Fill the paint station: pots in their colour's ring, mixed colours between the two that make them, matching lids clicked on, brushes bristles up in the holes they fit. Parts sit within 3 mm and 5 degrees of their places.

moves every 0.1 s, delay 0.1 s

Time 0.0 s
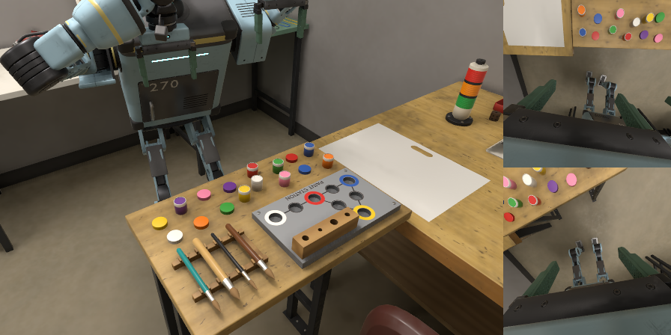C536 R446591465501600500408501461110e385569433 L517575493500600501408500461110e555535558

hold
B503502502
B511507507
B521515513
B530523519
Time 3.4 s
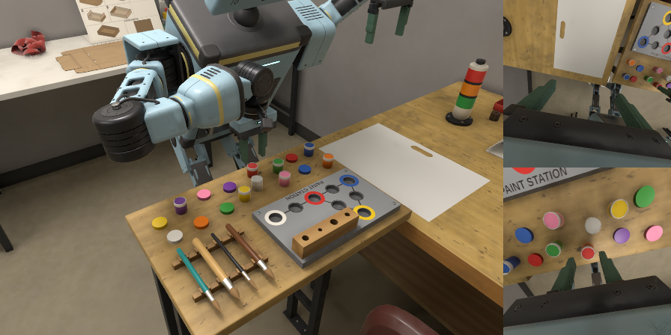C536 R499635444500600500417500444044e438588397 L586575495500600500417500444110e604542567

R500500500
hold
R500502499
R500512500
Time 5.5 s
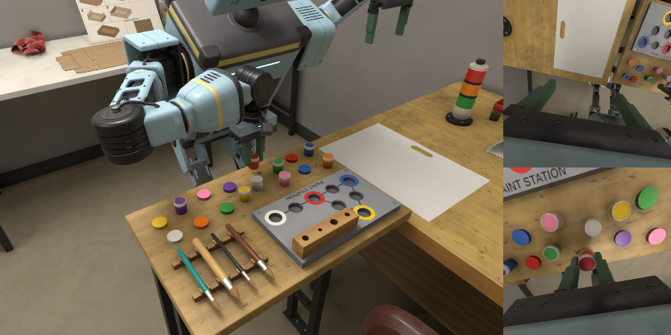C536 R499638443501600500417501444029e438588397 L586575495500600500417500444110e604542566

R539498470e521496503
R541503469
R542503468
R542505468
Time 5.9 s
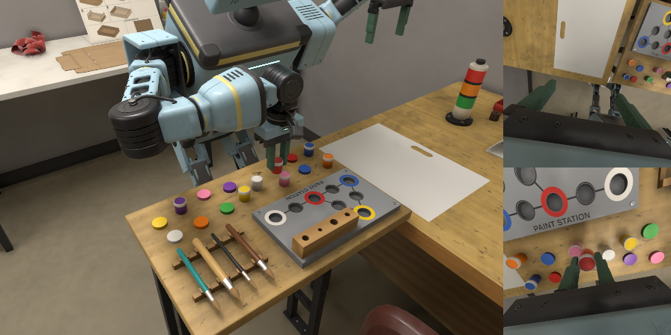C536 R516633431500600501417500444029e447586398 L586575495500600500417500444110e604541567

R541504470
R533503475499500500500
R524502482
R513501490
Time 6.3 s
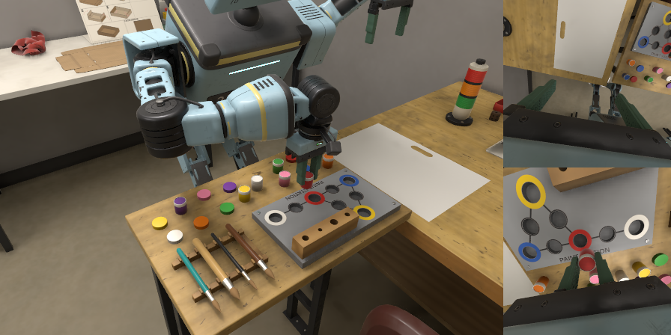C536 R531634419500600501417500444029e459587400 L586575495500600501417500444110e605542567

hold
hold
hold
R501510501
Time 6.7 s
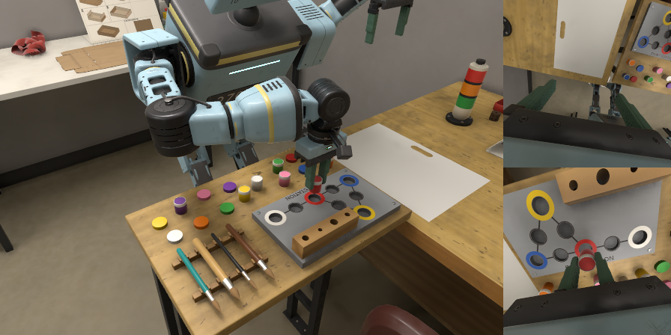C536 R536634416500600500417500444029e461587401 L586575495500600500417500444110e605542567

R502519501
R502520501
R501515500
R500512500
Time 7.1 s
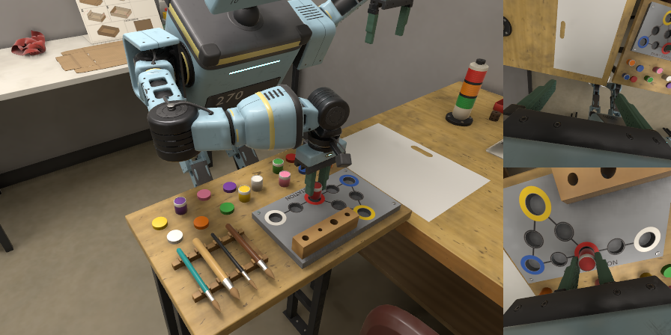C536 R536640416500600500417500444029e462590401 L586575495500600500417500444110e605542567

R500509500
R500505500
hold
hold
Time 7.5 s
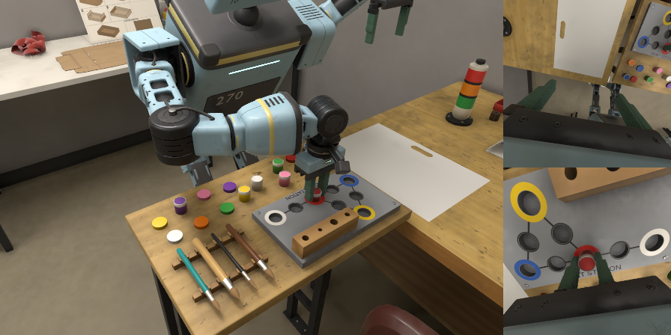C536 R536644416500600500417500444029e462592401 L586575495500600500417500444110e605542567

R500502500500500500511
hold
hold
hold
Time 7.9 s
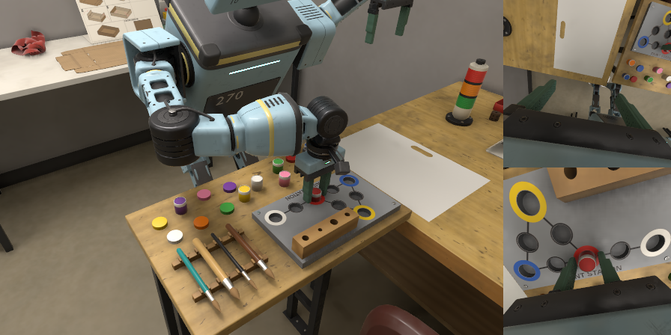C536 R536644416500600500417500444040e461592401 L586575495500600500417500444110e605542567

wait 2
R500485500
R496472501500502500500
R481474507500506500500
R464487514500511500504e472492492
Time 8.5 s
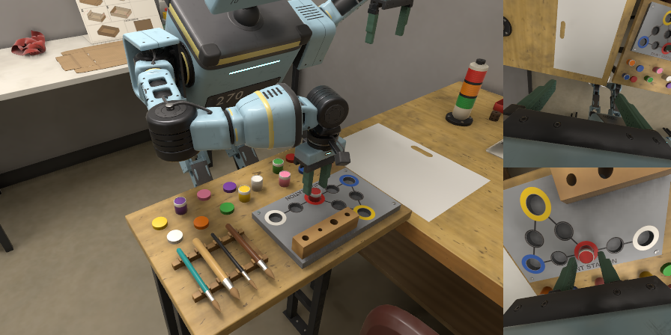C536 R536638416500600500417500445040e461589401 L586575495500600500417500444110e605542567

R455497518500513500500e463495491
R453503519500513500500
R453506520500513500500
R454507519501513500500
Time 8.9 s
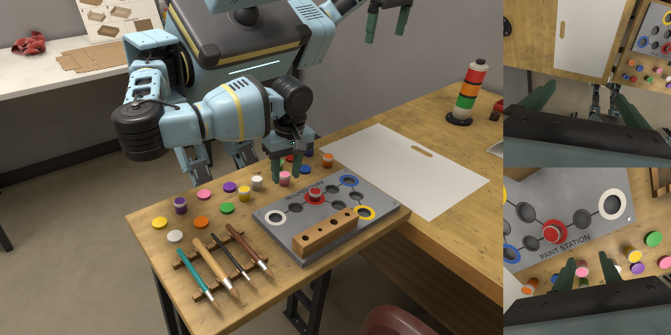C536 R518636423500600499408500460044e447587398 L586575495500600500417500444110e604542567

R461506516501511500500
R472504511500508500500
R486502506
hold
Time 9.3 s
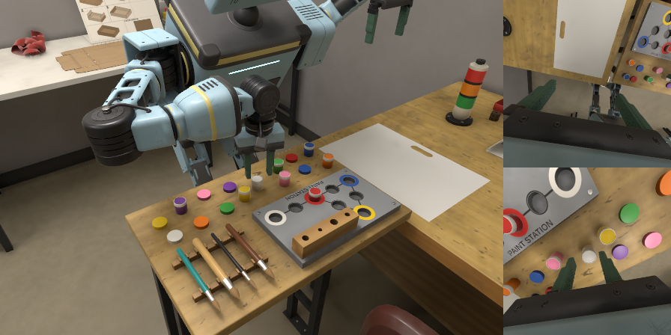C536 R501638430501600499403501475044e433589397 L586575495500600500417500444110e605542567

R500500501501500501500
hold
hold
R500512500
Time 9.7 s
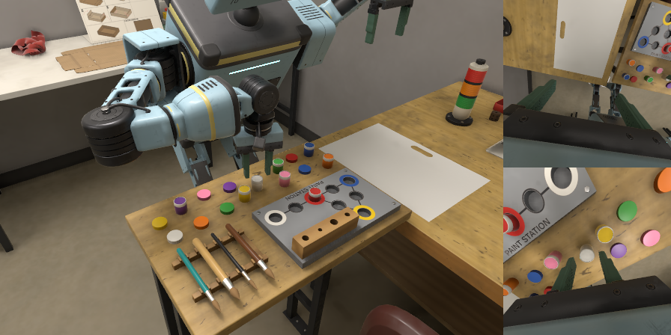C536 R501638430500600500403500476044e433589397 L586575495500600500417500444110e605542567

R500522500
R499519500
R500510500
R500504500
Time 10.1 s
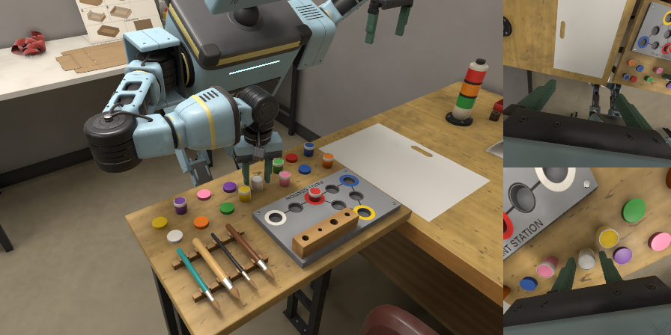C536 R501645430500600500403500476044e432593397 L586575495500600500417500444110e605542567

hold
R500500500
R500500500500500500460
R500500500500500500460
R500500500500500500460
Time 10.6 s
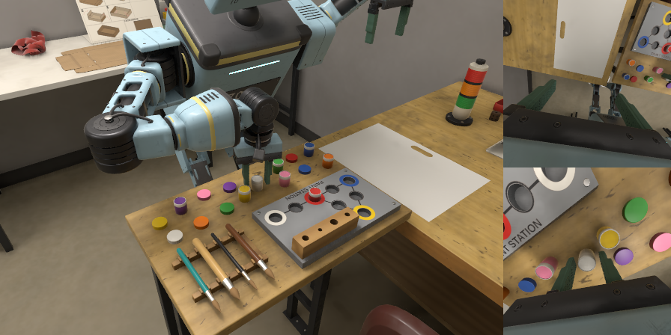C536 R501646430500600500403500476043e432593397 L586575495500600500417500444110e605542567

R500500500500500500470
hold
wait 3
R500487500e501489500
R501475496
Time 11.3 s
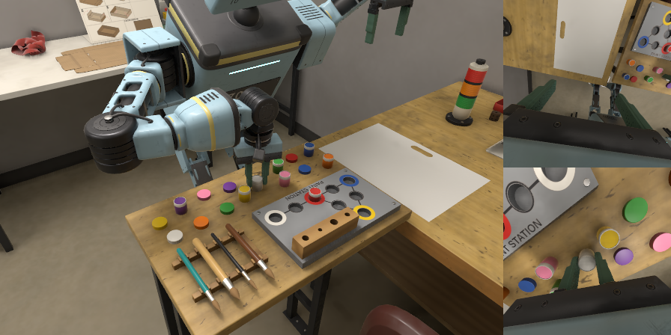C536 R501646430500600500403500476028e432593397 L586575495500600500417500444110e605542567

R506475483
R510484469
R513491460
R514495457
